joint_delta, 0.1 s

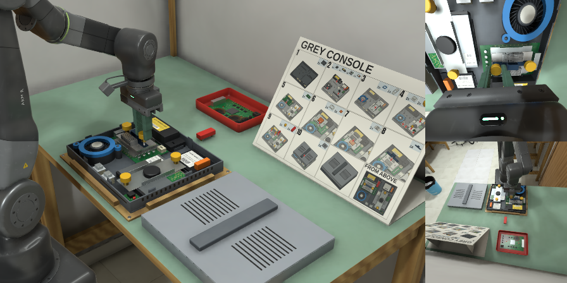R joints -13 17 100 0 62 -162, 442 21 64, 0 0 -100, 9 100 0, 23. Torso joints 300. Base. Camera -286 -892 734, 63 58 -52, 68 -73 0

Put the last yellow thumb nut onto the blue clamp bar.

R499501501500498501477 B500500500
